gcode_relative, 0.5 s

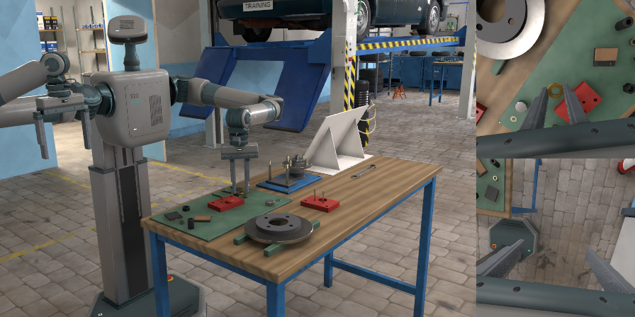R 325 -456 297, 0 0 -100, 0 -100 0, 128. L 594 31 89, 1 0 -100, -71 -71 -1, 33. Base. Camera 1609 -1096 621, -65 71 -27, 75 67 -3

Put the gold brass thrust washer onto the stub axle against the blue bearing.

T1 G91 G1 X0.1 Y0.4 Z0.2
T2 G91 G1 X-20.5 Y134.9 Z27.9 A0.0 B0.0 C0.0 S23.9
